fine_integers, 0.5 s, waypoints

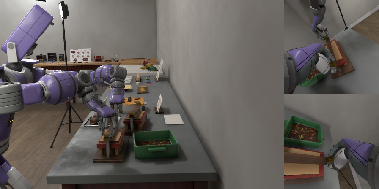R 534 -259 120, -1 0 -100, 88 -47 0, 20, tips 15 29 124, 24 63 125, 6 65 125, -10 42 56. L 546 -51 120, -1 0 -100, -2 100 1, 20, tips 15 -30 124, 24 -65 125, 7 -66 124, -10 -42 56. Base. Camera 678 -1327 490, 0 98 -20, 100 0 -3
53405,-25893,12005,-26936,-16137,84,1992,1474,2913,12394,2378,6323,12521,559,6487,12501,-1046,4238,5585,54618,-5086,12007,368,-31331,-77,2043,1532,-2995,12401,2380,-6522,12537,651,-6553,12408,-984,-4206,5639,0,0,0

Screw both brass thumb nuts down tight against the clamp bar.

53380,-25925,12017,-28348,-13518,155,2296,1459,2796,12389,2356,6526,12520,559,6722,12522,-966,4243,5575,54554,-5230,12110,-2712,-31219,39,2389,1513,-2740,12429,2382,-6622,12539,650,-6811,12402,-985,-4239,5695,0,3,0
